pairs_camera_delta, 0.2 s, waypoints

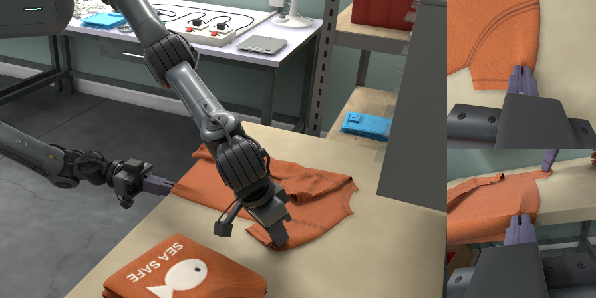R -124 93 1141, 91 22 -34, -40 39 -83, 4. L 107 168 948, 38 68 63, 49 43 -76, 2. Base. Camera 1366, 4 -88 -47

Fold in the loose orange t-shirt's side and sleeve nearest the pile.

R: position x=+1 y=-2 z=-2 rotation rx=-3.0 ry=-0.6 rz=+0.8 grip=+2 | L: position x=+3 y=-7 z=-1 rotation rx=-2.4 ry=-3.5 rz=+3.2 grip=-2 | base forward=+0 left=+0 turn_left=+0.0
